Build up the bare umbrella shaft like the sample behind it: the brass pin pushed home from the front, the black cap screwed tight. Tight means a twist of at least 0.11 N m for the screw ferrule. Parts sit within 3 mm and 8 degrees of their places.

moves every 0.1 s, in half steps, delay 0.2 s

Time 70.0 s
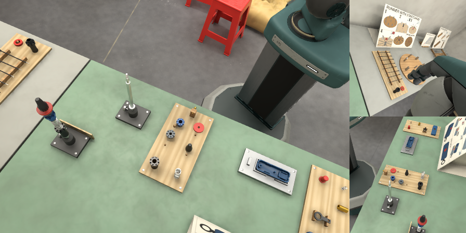C562 R464579386500600500401500488096t515488623i521606624m504606625e579537404

hold
Rm500498500
Ri498500500m500481499
Ri496500500m500456485
Ri495500500m501444462
Rm502457456
Ri498500500m502481467
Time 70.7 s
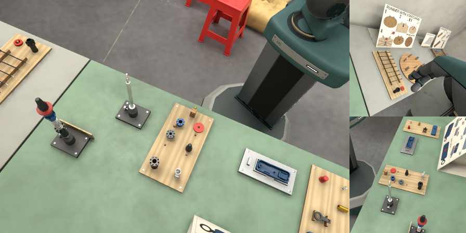C562 R464579386500600500401500488087t515488623i519605624m504574618e579537404

Rm501495486
Rm501498493
Rt500501500i499499500m500500495
R504508488498502500500t500511501i499489501
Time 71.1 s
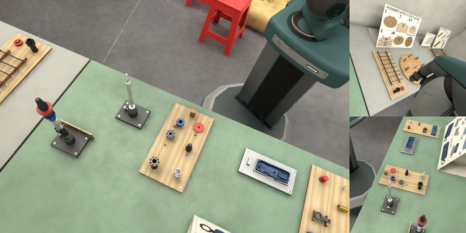C562 R464579386500600500401500488071t515488623i516605624m506544579e579537404

R513518470494504502500t500514501
R521530450488504504500t500515501i500485501
R529540435484506506500t500513500i500487500
R535546425482506506500t500513500i500487500
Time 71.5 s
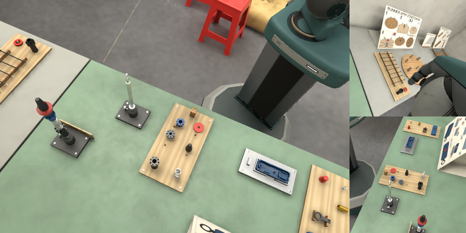C562 R465582381499600497401499489055t515499624i515595625m506544574e581536403

R539550421482506504500t500513500i500488500
R539552421482504502500t500512500i500488500
R539554423482504502500t500510500i500490500
R541556423482504502500t500507500i500495500
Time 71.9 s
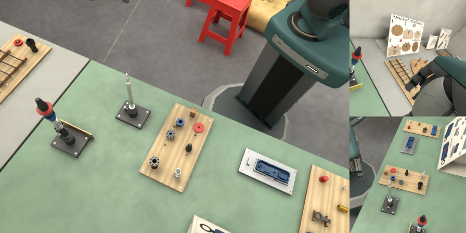C562 R473592365495599484400494494032t515514624i515579625m506544574e588533401

R541558425482502502500t500502500i500497500
R539562425482502502500t500499500i500499500
R537564427482502500500t501505499i501492499m500500499
R537564429482502500500t500501500i500498500m500500501
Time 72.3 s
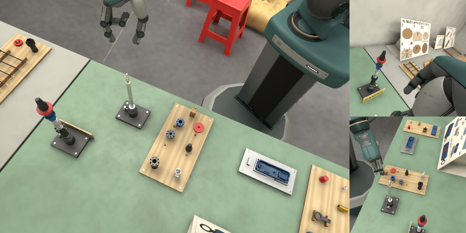C562 R481605348493595471400492497021t515522624i515572625m506544574e592532399

R537566429482502500500t501508499i501492499m500500499
R535570431482500498500t499499500i499503500m500500501
R533572431482500498500
R533574433482502498500
